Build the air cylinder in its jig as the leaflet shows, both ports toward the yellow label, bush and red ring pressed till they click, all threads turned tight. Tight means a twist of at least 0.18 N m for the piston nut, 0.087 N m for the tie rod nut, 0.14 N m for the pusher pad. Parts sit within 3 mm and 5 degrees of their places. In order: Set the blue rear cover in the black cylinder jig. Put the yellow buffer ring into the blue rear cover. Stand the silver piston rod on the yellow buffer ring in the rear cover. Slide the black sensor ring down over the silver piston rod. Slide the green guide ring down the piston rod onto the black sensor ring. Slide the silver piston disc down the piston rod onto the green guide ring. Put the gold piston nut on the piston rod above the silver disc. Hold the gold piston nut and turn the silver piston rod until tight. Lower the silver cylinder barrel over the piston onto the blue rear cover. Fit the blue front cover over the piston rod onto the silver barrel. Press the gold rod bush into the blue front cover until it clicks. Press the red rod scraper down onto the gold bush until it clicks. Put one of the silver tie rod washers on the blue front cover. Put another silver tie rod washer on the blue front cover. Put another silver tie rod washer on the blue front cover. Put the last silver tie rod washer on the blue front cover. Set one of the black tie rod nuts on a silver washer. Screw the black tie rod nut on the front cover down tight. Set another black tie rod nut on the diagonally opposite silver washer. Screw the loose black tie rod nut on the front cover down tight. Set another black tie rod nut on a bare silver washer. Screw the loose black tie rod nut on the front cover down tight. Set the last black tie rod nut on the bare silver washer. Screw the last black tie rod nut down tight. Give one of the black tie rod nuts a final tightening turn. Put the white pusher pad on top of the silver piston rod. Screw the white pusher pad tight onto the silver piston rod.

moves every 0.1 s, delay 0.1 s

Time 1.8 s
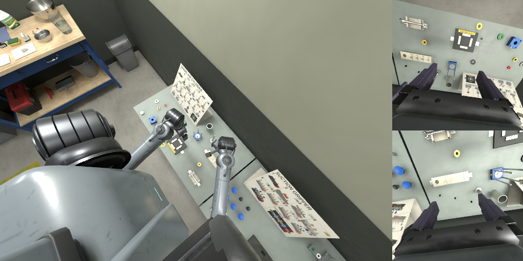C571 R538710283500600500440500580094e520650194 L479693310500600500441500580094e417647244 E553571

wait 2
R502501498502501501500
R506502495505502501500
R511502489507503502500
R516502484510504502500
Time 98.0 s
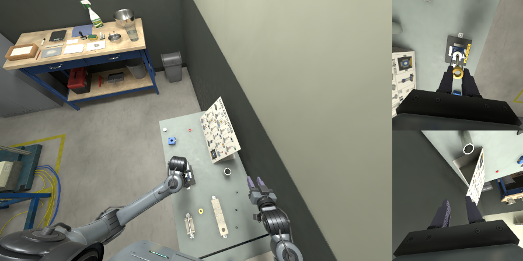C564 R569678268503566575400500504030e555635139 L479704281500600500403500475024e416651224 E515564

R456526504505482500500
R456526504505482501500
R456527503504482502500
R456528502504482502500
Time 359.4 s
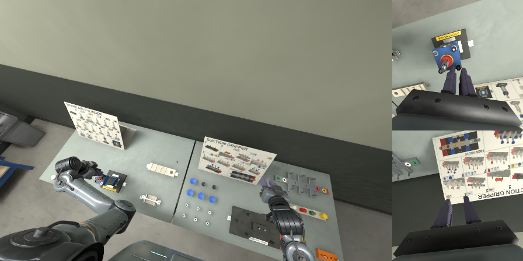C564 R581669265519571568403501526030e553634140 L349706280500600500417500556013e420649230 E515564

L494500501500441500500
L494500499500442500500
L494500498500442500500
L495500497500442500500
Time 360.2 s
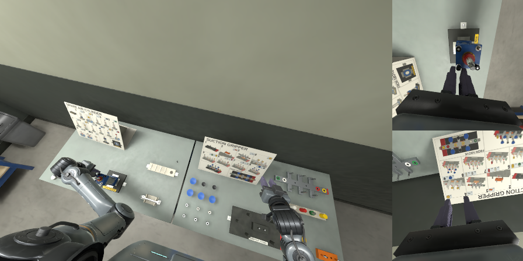C564 R581669265519571568403501526030e553634140 L344706279500600501464501407013e419649227 E515564

L502500495499441500500
L503500497499455500495
L502500499500479500500
hold
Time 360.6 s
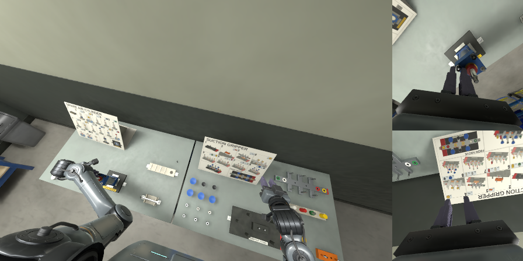C564 R581669265519571568403501526030e553634140 L345706277500600500544500410013e417649226 E515564

hold
hold
hold
L499499501500514500497
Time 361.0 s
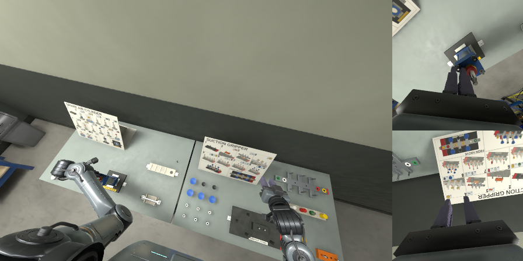C564 R581669265519571568403501526030e553634140 L345706277500600500547500412010e417649226 E515564

L499500502500537500500
L499500504500553500500
L500500504500558500500
L501500504500559500500
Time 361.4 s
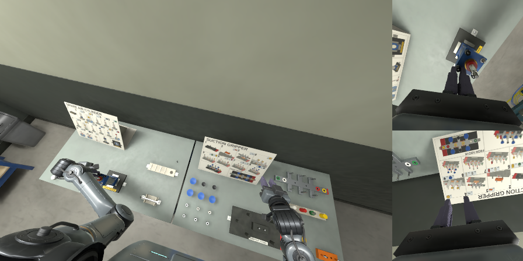C564 R581669265519571568403501526030e553634140 L345706278500600500490500401009e418649226 E515564

L502500504500559500500
L503500504500558500500
L504500503500558500500
L504500502500558500500
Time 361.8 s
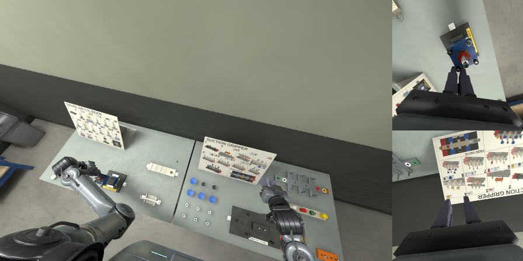C564 R581669265519571568403501526030e553634140 L346706280500600500416500446009e419649227 E515564

L505500501500558500500
L505500500500558499500
L505500499500558499500
L504500498500558500500e496498509
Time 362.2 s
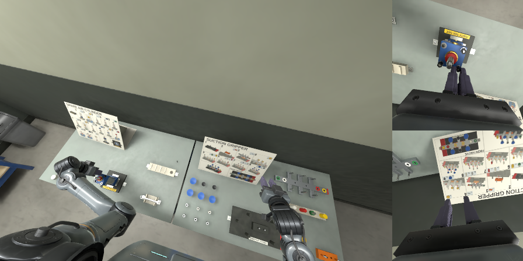C564 R581669265519571568403501526030e553634140 L348706280500600500405500532009e420649229 E515564

L504500497500559500500e495498510
L503500498500545499500e497498508
L502500499500521499500
hold
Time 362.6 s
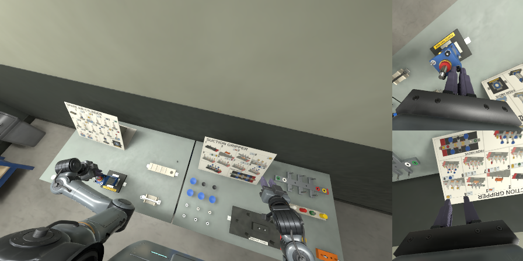C564 R581669265519571568403501526030e553634140 L349706279500600500452500588009e419649232 E515564

hold
L501500500500499500504
hold
hold
hold
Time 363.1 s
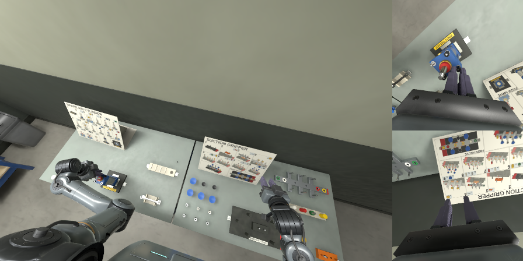C564 R581669265519571568403501526030e553634140 L349706279500600500453500588009e419649232 E515564

L500500501500496500500
L499500503500475500500
L498500505500453500500
L497500504500443500500
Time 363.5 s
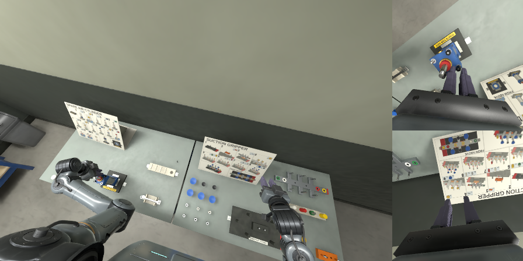C564 R581669265519571568403501526030e553634140 L349706279500600500439500579013e419649232 E515564

L495500502500442500500
L494500501500442500500
L494500500500442500500
L494500499500442500500
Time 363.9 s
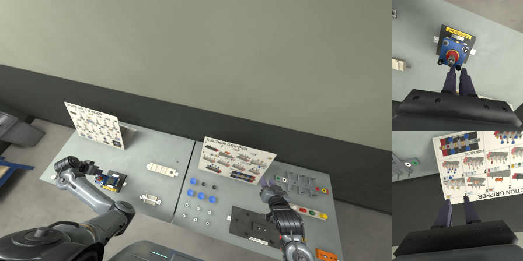C564 R581669265519571568403501526030e553634140 L347706281500600500400500503013e419649229 E515564

L495500497500442500500
L495499496500441500500
L496500495500442500500
L497500495499442500500
